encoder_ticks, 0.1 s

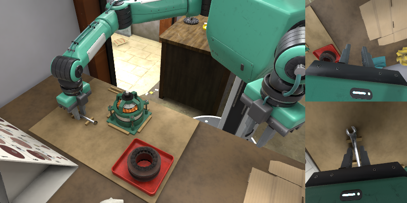R joints 85 17 -90 63 84 -87 -76, 733 -99 853, 2 -4 -100, -84 -54 0, 20. L joints 112 75 -88 128 109 -105 55, 406 352 1061, -1 0 -100, 0 100 0, 30. Torso joints 565. Base. Camera 754 502 1446, -35 -63 -69, -89 46 2
3012,2240,1022,2768,3004,1060,1186,20,3324,2903,1045,3500,3291,855,2675,30,565,0,0,2048

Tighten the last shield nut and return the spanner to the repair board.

3014,2242,1027,2768,3009,1057,1184,25,3324,2903,1044,3500,3290,855,2675,30,565,0,0,2048
